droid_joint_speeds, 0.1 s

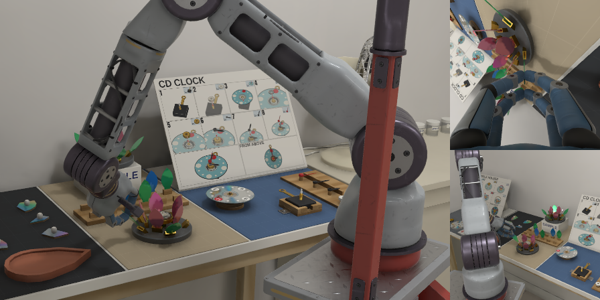R joints -31 48 110 -71 54 1, 802 98 901, 37 -67 -64, 15 73 -67, 0, tips 18 -6 146, 18 5 146, -18 4 146, -18 -7 146. Torso joints 459. Base. Camera -248 1167 1516, 56 -77 -30, -80 -60 4

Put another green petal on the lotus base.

[0.01, 0.02, 0.02, -0.04, -0.02, 0.05, 1.00, 0.000, 0.000, 0.000, 0.000, 0.000, 0.000, 0.000, 0.000, 0.000, 0.000, 0.000, 0.000, 0.000, 0.000, 0.000, 0.00]
